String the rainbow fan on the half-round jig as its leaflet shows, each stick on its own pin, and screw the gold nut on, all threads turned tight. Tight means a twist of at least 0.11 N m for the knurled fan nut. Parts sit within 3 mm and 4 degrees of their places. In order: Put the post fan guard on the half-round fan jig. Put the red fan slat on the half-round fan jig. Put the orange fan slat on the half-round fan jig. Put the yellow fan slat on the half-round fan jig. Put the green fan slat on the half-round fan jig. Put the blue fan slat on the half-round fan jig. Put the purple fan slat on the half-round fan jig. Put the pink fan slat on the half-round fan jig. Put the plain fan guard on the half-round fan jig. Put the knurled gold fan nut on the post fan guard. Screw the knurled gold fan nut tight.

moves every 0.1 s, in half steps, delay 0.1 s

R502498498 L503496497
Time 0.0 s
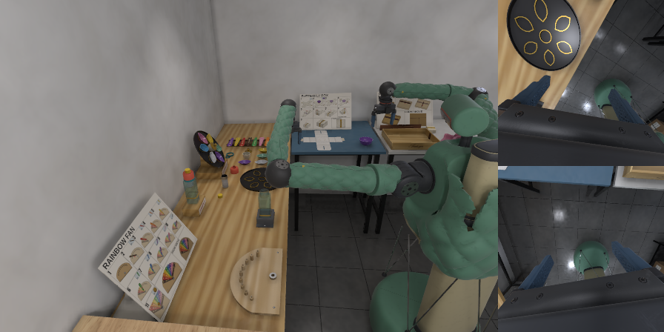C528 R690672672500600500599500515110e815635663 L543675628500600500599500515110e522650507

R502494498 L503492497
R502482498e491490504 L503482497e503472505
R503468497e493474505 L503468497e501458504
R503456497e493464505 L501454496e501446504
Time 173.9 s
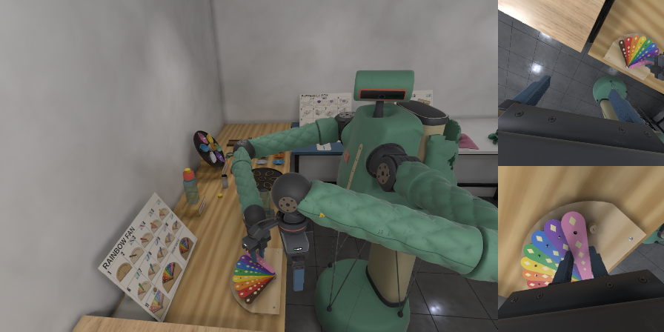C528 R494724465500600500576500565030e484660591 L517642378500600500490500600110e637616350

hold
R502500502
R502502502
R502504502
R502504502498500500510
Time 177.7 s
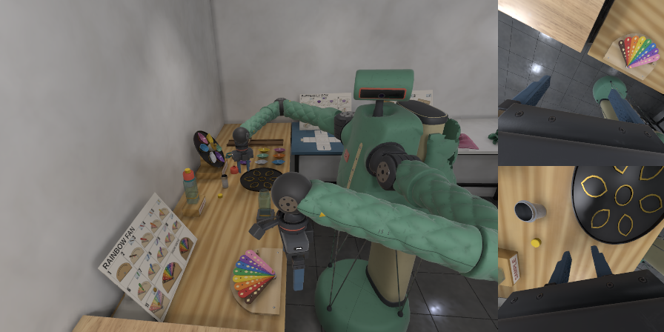C528 R478702612500600500595500532038e543645717 L517643378500600500490500600110e637618350

R503494630500512500500e590492547
R505498634500512500500
R503492634500512500500
R505492634500512500500
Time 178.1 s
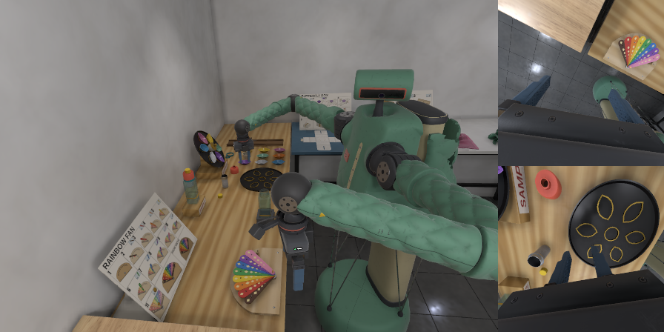C528 R479701640499600500597501523038e565644729 L517642378500600500490500600110e637618350

R505492632500512500500
R503490630502512500500
R503490632502512500500
R503490630500512500500
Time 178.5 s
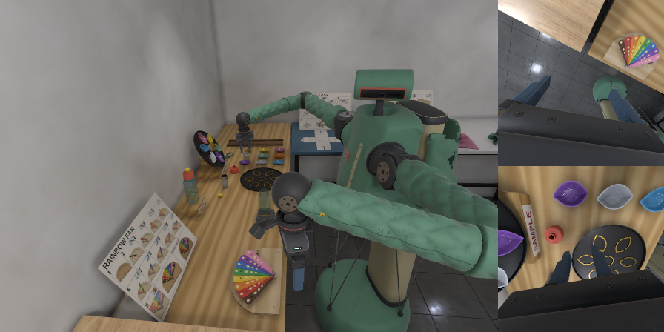C528 R480700668500600500599500514038e585643735 L517642379500600500490500600110e637617350

R503488634500512500500
R503490632502512500500
R503492630502510500500
R502494628500510500500e529502507
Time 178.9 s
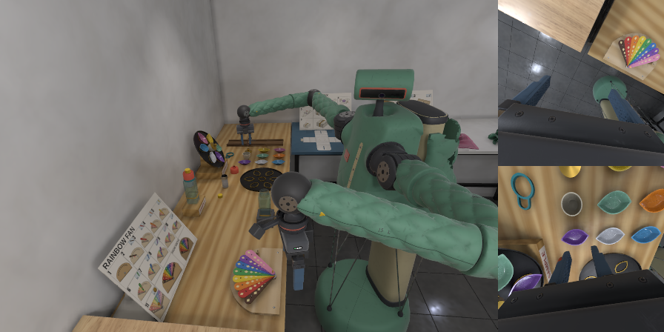C528 R481698698500600500600500505038e599641738 L517642379500600500490500600110e637617350

R503500630500510500500e523504505
R503504630502510500500e518502504
R502508628502510500500e510500502
R501514630502510500500e502502502
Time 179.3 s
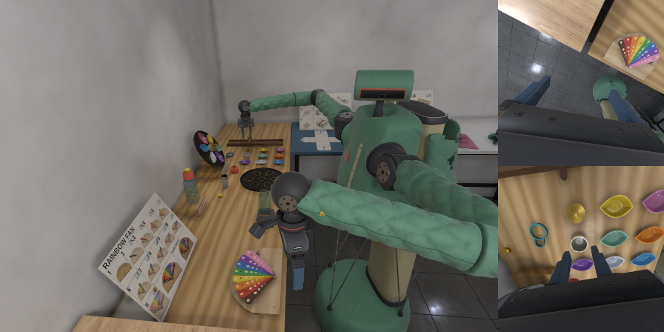C528 R481699726500600499600500498038e607641739 L517642379500600500490500600110e637617350

R502520626502508500500e496502501
R502526626502508500500e488502499
R503532622502506500500e482504498
R502534611502506500500
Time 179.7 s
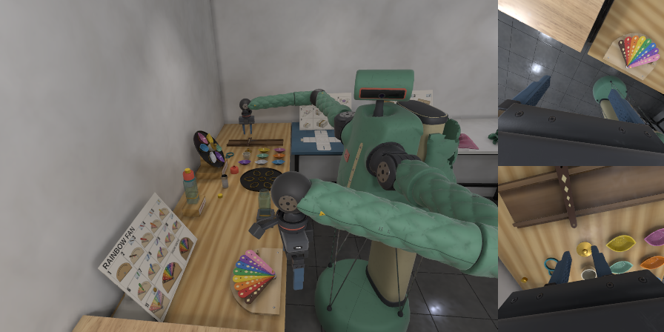C528 R482704754500600499600500491038e608641739 L517642379500600500490500600110e637617350

R501532595502506500500
R502530580502504500500
R504526564
R502524548502502502500
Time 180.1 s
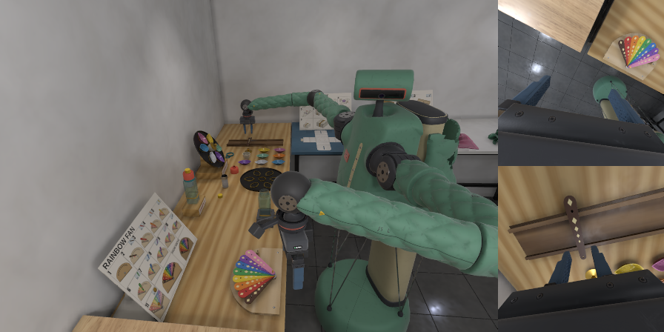C528 R483712775500600499599500488038e603642738 L517642379500600500490500600110e637617350

R501524531
R500522516502502500500
R501520506
R502518500
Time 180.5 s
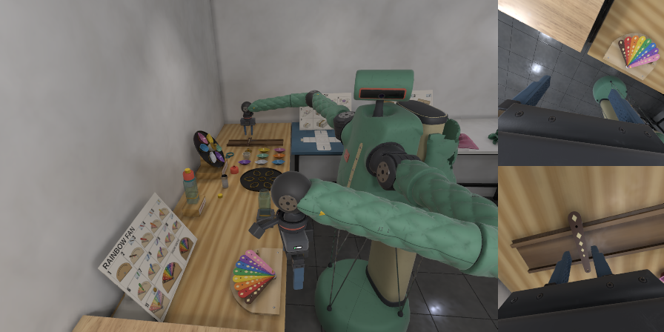C528 R483718781500600500599500486038e600642738 L517642379500600500490500600110e637617350

R502512498
R500506498
R500502498
R501500496
